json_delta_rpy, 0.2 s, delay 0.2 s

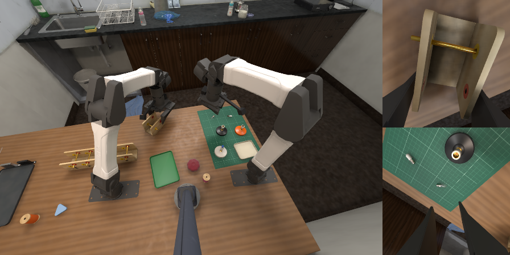R 336 -180 144, 28 -6 -96, -76 60 -26, 34. L 393 131 41, -2 2 -100, 59 81 1, 75. Camera -88 -7 634, 57 -6 -82, -10 -100 0

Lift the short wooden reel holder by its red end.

{"left": {"position": {"x": 0.4, "y": -0.5, "z": -0.3}, "rotation": {"roll": -0.1, "pitch": -0.1, "yaw": 0.1}, "grip": 0.66}}
